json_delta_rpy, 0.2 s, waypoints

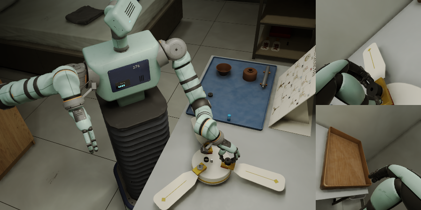R 471 -242 1231, 0 0 -100, 100 0 0, 81, tips 13 -10 103, 18 89 104, 3 90 105. L 534 249 906, 1 -1 -100, -53 -85 0, 25, tips 12 -19 104, 18 -57 105, 4 -56 105. Base. Camera 1167 -215 1938, -71 21 -67, 37 92 -10

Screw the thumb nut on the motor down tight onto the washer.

{"right": {"position": {"x": 0.0, "y": 0.1, "z": 0.0}, "rotation": {"roll": 0.0, "pitch": -0.1, "yaw": 0.0}}, "left": {"position": {"x": 0.3, "y": -0.2, "z": -0.5}, "rotation": {"roll": 0.5, "pitch": 0.7, "yaw": -9.6}, "grip": 0.23, "thumb": {"thumb_x": 1.0, "thumb_y": -9.4, "thumb_z": -2.0}, "index": {"index_x": 0.0, "index_y": 3.4, "index_z": -1.0}, "middle": {"middle_x": 0.0, "middle_y": 1.5, "middle_z": 0.0}}, "base": {"forward": 0.0, "left": -0.1, "turn_left": 0.0}}
